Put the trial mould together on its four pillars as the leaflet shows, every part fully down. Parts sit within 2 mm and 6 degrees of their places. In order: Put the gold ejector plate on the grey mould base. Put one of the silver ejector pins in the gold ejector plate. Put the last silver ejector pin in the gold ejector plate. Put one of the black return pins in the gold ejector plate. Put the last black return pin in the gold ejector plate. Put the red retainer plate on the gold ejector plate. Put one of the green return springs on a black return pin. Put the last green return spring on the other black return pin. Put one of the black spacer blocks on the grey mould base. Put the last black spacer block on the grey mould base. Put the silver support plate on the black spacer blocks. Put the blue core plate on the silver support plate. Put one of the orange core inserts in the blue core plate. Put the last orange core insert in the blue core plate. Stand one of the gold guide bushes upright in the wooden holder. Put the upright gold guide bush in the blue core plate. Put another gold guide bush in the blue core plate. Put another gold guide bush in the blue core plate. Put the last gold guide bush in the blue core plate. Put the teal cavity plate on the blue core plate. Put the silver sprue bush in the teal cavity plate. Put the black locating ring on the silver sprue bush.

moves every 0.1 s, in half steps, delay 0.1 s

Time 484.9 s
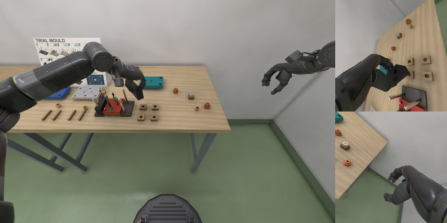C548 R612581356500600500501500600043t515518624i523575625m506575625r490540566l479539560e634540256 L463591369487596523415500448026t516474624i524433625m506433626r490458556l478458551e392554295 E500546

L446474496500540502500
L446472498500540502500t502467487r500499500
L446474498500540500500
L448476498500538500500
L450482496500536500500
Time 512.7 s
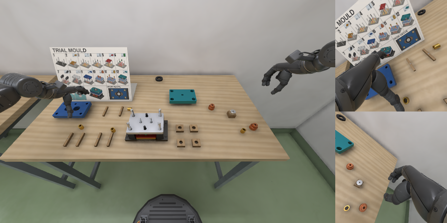C548 R612580356500600501501499600043t515518624i523575625m506575625r490540566l479539560e634540257 L392608359514599498499498400096t515537606i521371607m503370608r487369604l469375583e368556259 E500546

L394514537
L411524530
L435536521
L462534510
L486524503
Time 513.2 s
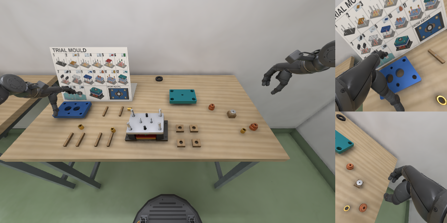C548 R612580356500600501501499600043t515518624i523575625m506575625r490540566l479539560e634540257 L371615366514599498498498400096t515537606i521371607m503370608r487369604l469375583e371559265 E500546

L498510498
L502502498
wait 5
L502498500
L504496500
hold
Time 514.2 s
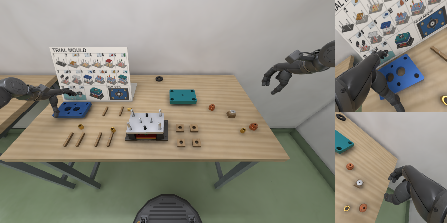C548 R612580356500600500501500600043t515518624i523575625m506575625r490540566l479539560e634540257 L370617366514599498499498400096t515537606i521371607m503370608r487369604l469375583e371560266 E500546

hold
L500498498
hold
L500504498
L504512496
L506524496
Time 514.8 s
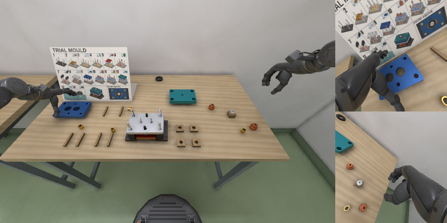C548 R612580356500600500501500600043t515518624i523575625m506575625r490540566l479539560e634540257 L370617366513599498499498400096t515537606i521371607m503370608r487369604l469375583e371560267 E500546

L506534496500500498500
L504536498
L502528500e504504506
L500516500
hold
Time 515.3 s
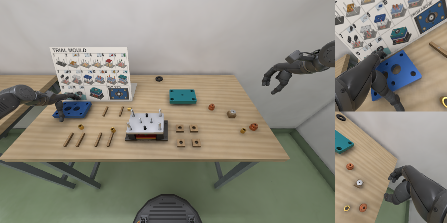C548 R612580356500600501501499600043t515518624i523575625m506575625r490540566l479539560e634540257 L371625366515599498498498400096t515537606i521371607m503370608r487369604l469375583e372563267 E500546

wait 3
L500498498
hold
hold
Lt500495505i500505505m501505505r500506505l501504505
Lt500489509i500511509m501511509r500512509l502509510
Lt500489509i500511510m500512510r500512510l502509510
Lt500491507i500512509m500512509r500512509l502508508
